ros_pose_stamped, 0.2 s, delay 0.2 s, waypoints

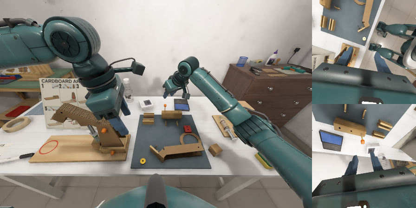R 596 -68 200, 42 26 -87, -52 85 0, 37. L 327 91 286, 4 -20 -98, -99 -12 -2, 65. Base. Head 0 38. Camera 116 0 513, 79 0 -62, 0 -100 0
right_pose: {position: {x: 0.5965, y: -0.0681, z: 0.2004}, orientation: {x: -0.264, y: 0.931, z: 0.069, w: 0.242}}
right_gripper: {position: 0.0368}
left_pose: {position: {x: 0.3267, y: 0.0912, z: 0.2858}, orientation: {x: 0.743, y: -0.661, z: 0.084, w: 0.063}}
left_gripper: {position: 0.0645}
base: {forward: 0.0000, left: 0.0000, turn_left: 0.000}
head: {pan: 0.001, tilt: 0.664}

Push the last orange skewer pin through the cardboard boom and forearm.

right_pose: {position: {x: 0.6111, y: -0.0570, z: 0.1772}, orientation: {x: -0.268, y: 0.929, z: 0.068, w: 0.246}}
left_pose: {position: {x: 0.3275, y: 0.0911, z: 0.2856}, orientation: {x: 0.742, y: -0.662, z: 0.083, w: 0.064}}
base: {forward: 0.0000, left: 0.0003, turn_left: 0.000}
